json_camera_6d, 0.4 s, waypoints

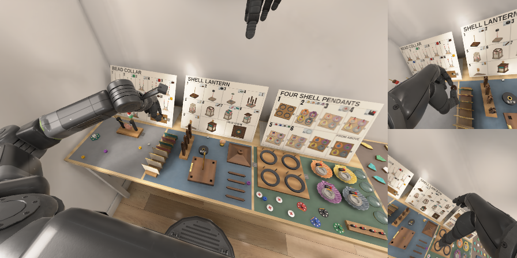R 115 -215 285, 0 65 76, 25 -74 63, 96, tips 15 -12 123, 21 106 124, 4 106 125, -13 107 122, -28 104 102. L -141 -54 600, 26 60 76, 16 75 -64, 4, tips 17 -33 107, 18 -59 108, 7 -44 68, -10 -42 60, -22 -41 55. Base. Head 15 49. Camera 657, 0 -65 -76
{"right": {"position": [0.115, -0.215, 0.285], "rotation": [-0.967, -0.191, 0.168, 0.254, -0.735, 0.628], "gripper": 0.096, "thumb": [0.015, -0.012, 0.123], "index": [0.021, 0.106, 0.124], "middle": [0.004, 0.106, 0.125], "ring": [-0.013, 0.107, 0.122], "little": [-0.028, 0.104, 0.102]}, "left": {"position": [-0.141, -0.054, 0.600], "rotation": [0.953, -0.286, -0.096, 0.159, 0.748, -0.644], "gripper": 0.004, "thumb": [0.017, -0.033, 0.107], "index": [0.018, -0.059, 0.108], "middle": [0.007, -0.044, 0.068], "ring": [-0.010, -0.042, 0.060], "little": [-0.022, -0.041, 0.055]}, "base": [0.000, 0.000, 0.000], "head": [0.258, 0.856]}

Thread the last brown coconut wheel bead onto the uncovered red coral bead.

{"right": {"position": [0.115, -0.215, 0.285], "rotation": [-0.967, -0.191, 0.168, 0.254, -0.735, 0.628], "gripper": 0.096, "thumb": [0.015, -0.012, 0.123], "index": [0.021, 0.106, 0.124], "middle": [0.004, 0.106, 0.125], "ring": [-0.013, 0.107, 0.122], "little": [-0.028, 0.104, 0.102]}, "left": {"position": [-0.275, -0.112, 0.632], "rotation": [0.949, -0.303, -0.083, 0.182, 0.745, -0.641], "gripper": 0.001, "thumb": [0.017, -0.035, 0.105], "index": [0.018, -0.056, 0.106], "middle": [0.007, -0.044, 0.067], "ring": [-0.010, -0.042, 0.060], "little": [-0.021, -0.041, 0.055]}, "base": [0.000, 0.000, 0.000], "head": [0.257, 0.855]}
